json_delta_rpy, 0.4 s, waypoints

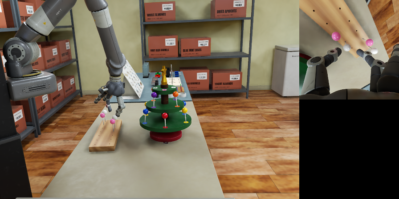R 452 -77 129, -1 19 -98, -4 98 19, 46, tips 0 -35 176, 30 125 157, 0 33 179, -30 124 157. Base. Camera -308 -1205 580, 65 71 -28, 73 -68 -4

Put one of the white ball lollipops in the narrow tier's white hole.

{"arm": {"position": {"x": 0.6, "y": 0.1, "z": -15.2}, "grip": 0.22, "thumb": {"thumb_x": 0.0, "thumb_y": 6.0, "thumb_z": 0.0}, "index": {"index_x": 0.0, "index_y": 0.4, "index_z": 0.0}, "middle": {"middle_x": 0.0, "middle_y": -6.0, "middle_z": 0.0}, "ring": {"ring_x": 0.0, "ring_y": 0.0, "ring_z": 0.2}}, "base": {"forward": -0.1, "left": 0.0, "turn_left": 0.0}}
